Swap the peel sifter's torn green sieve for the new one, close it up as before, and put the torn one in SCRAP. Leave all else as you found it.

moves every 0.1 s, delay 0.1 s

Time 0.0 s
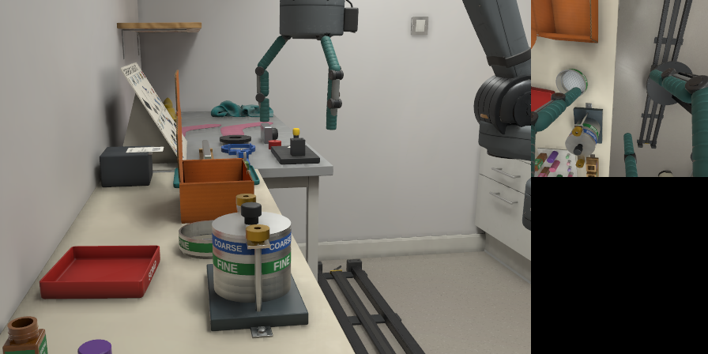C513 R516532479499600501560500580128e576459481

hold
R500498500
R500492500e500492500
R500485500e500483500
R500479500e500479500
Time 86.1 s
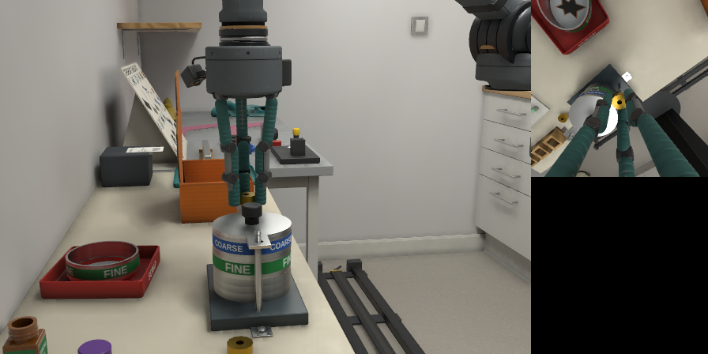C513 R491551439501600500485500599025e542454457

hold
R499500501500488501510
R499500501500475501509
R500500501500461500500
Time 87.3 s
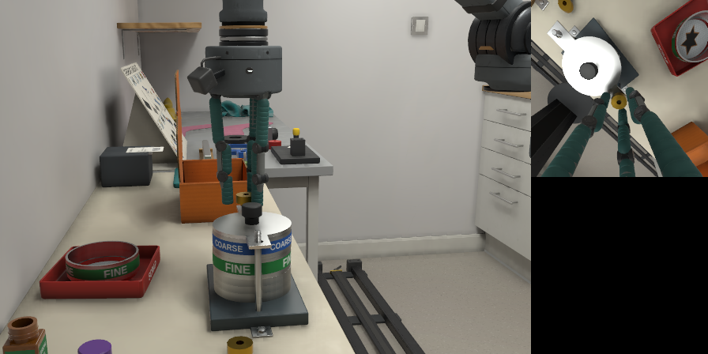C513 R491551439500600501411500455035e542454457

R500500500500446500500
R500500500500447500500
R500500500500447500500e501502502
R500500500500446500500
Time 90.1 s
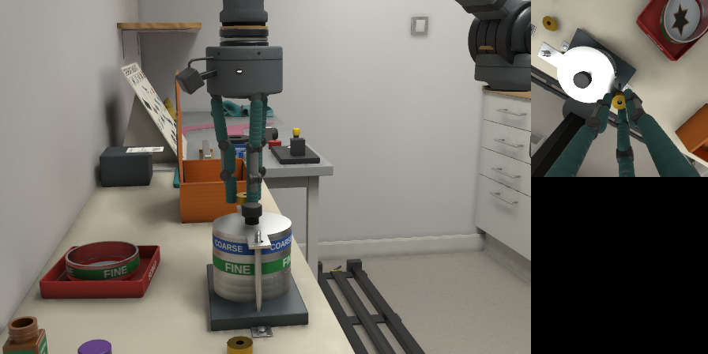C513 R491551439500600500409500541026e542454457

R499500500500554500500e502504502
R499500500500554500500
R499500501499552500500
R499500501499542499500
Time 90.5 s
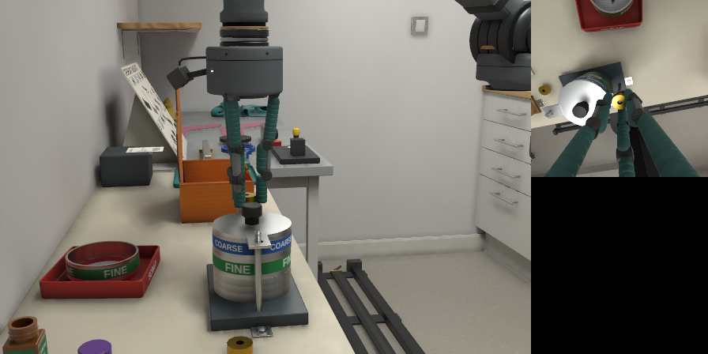C513 R491551439500600500457500590026e542455457

R500500501500530499500
R500500501500516500500
R500500501500505500500
R500500501500501500500
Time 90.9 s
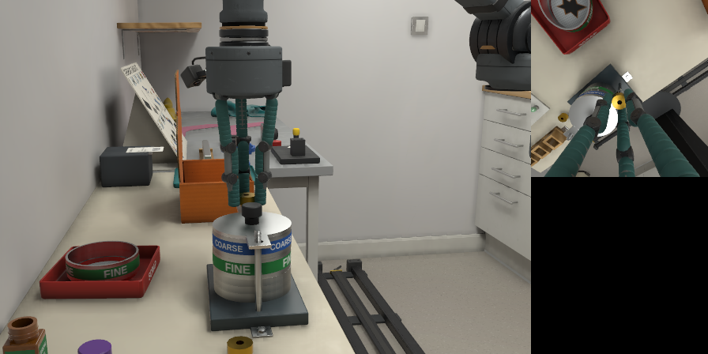C513 R491551439500600500484500599026e542455458

hold
R500500501500498500510
R500500501500488500508
R500500500500476500500
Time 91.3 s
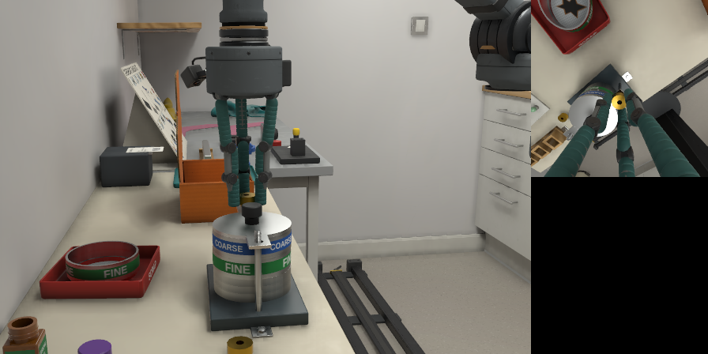C513 R491551439500600500477500597032e542455458

R500501499500463500500
R500501499501452501500
R500500500500447501500
R500499500500446500500
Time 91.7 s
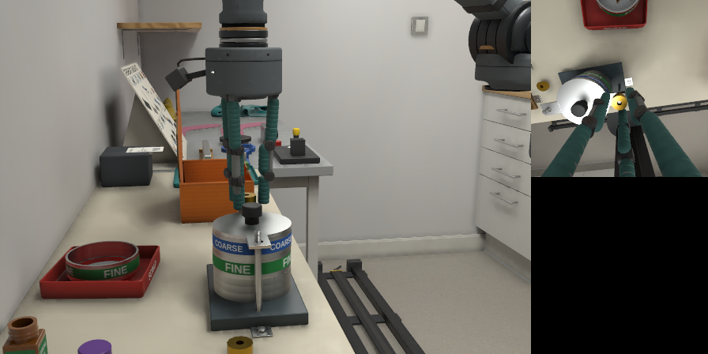C513 R491551439500600500421500561034e542454457

R500500500500447500500
R500500500500447501500
R500500500500446501500e501501501
R500500500501446500500
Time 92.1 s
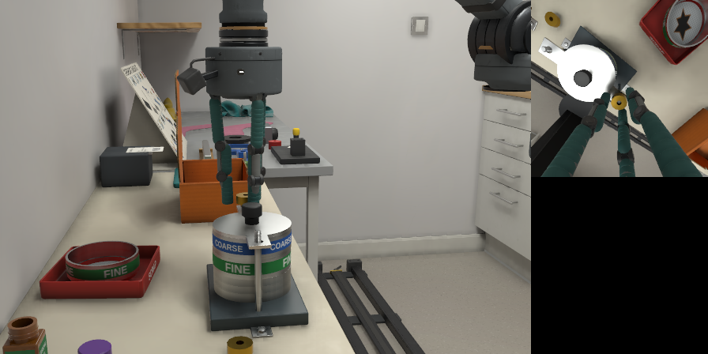C513 R491551439500600500401500485034e542454457

R500500500501446500500
R500500500500447500500
R500500500500447500500
R500500500500446500500
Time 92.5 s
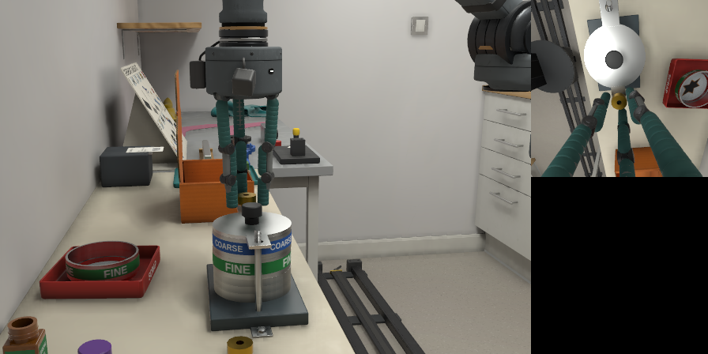C513 R491551439500600500452500412034e542453457

R500500500500446501500e501503502
R500500500500446501500
R501500501500446500500
R500500500500447500500
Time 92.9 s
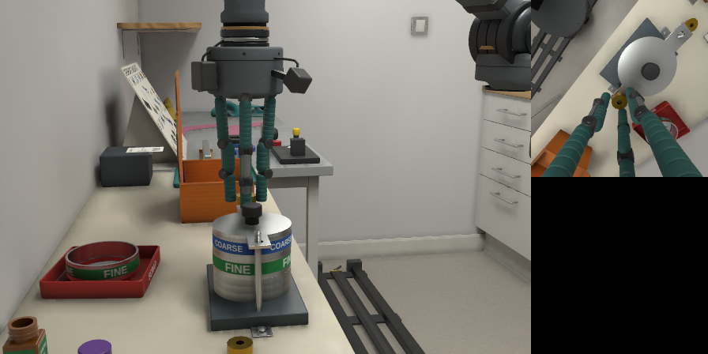C513 R491551439500600500532500405034e542454457

R500501499500446500500
R500500500501448500500
R500499500501458501500
R500500500500472500487
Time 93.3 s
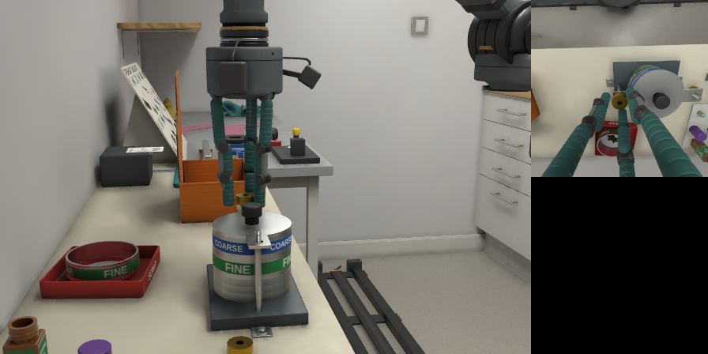C513 R491551439500600500583501444034e542453457

R500500500500495500500
R499500500500518500500
R500500500500537500500
R500500500500549499500e500504501
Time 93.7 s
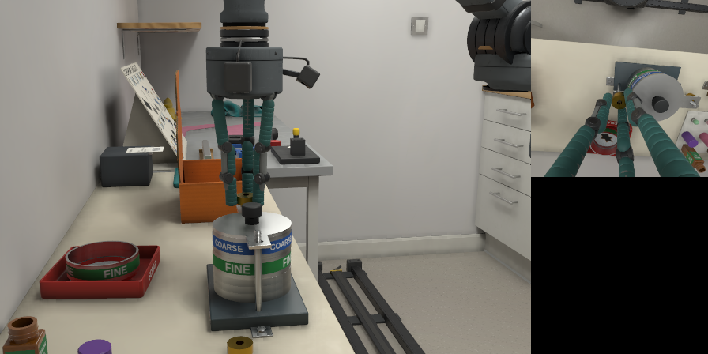C513 R491551439499600500570501428026e542453457

R500500500499553499500
R500500500499554500500
R500500500500554500500
R500500500500553500500
